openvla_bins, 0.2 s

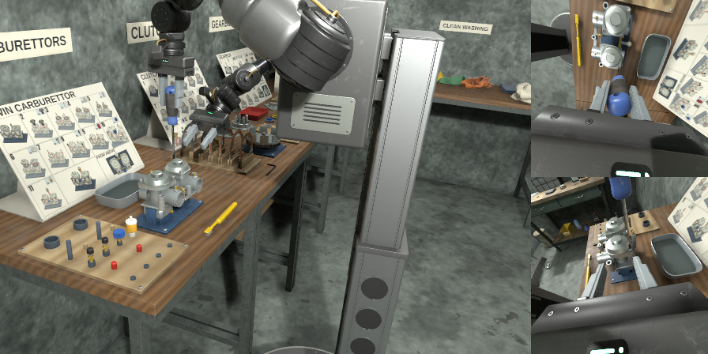R -200 -98 1251, -36 70 -61, -93 -20 32, 48. L -245 -195 1141, -8 93 36, -91 -21 36, 33. Base. Camera 1428, 6 -92 -40

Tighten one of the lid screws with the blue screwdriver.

128 128 128 128 128 128 110 129 128 128 134 48 93 0 128 128 128
